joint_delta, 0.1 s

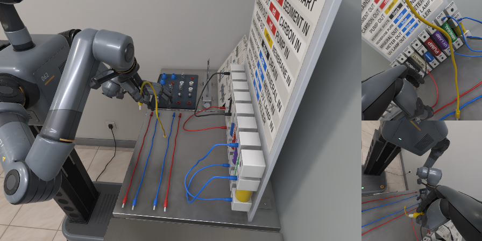R joints 54 56 -13 123 112 -100 -54, 457 -112 377, 35 7 -93, -55 82 -15, 4, tips 15 36 123, 24 56 125, 6 58 126, -13 47 120. L joints 16 21 -47 133 -20 -100 50, 478 79 195, 26 10 -96, -96 -6 -26, 60, tips 17 -8 124, 27 -83 125, 6 -85 124, -16 -86 121. Torso joints 768. Base. Camera 664 -667 791, -10 74 -67, 99 11 -3

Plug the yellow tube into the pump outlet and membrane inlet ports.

R498501502500501499499496t504520493i499488495m500491495r500500500 L496521622518693478364478t500488500i499512500m500512500r501512500 B500500500
